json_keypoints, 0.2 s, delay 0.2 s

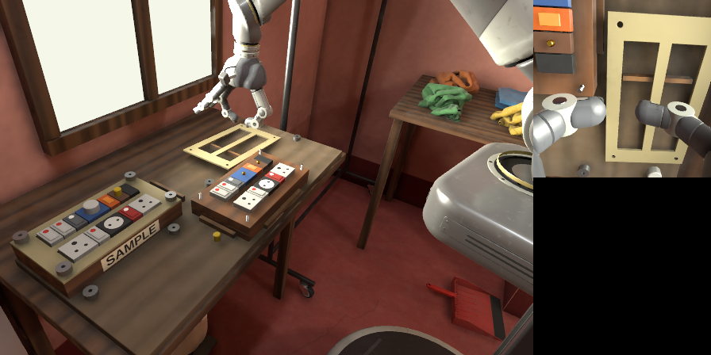R 680 120 144, -1 6 -100, 96 29 1, 24, tips 0 -26 158, 30 122 160, 0 22 160, -30 124 157. Camera 4 662 566, 59 -57 -57, -66 -75 7
{"arm": {"points": [681.0, 112.0, 263.8, 658.6, 113.0, 143.8, 701.1, 126.1, 144.2], "thumb": [0.0, -26.1, 157.9], "index": [30.3, 121.8, 159.6], "middle": [0.0, 21.6, 159.9], "ring": [-30.3, 124.5, 157.2]}}

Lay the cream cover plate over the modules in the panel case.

{"arm": {"points": [707.5, 100.1, 263.5, 685.5, 102.6, 143.6, 726.6, 114.8, 144.0], "thumb": [0.0, -24.1, 156.9], "index": [30.3, 126.3, 156.0], "middle": [0.0, 21.8, 160.2], "ring": [-30.3, 124.8, 156.7]}}
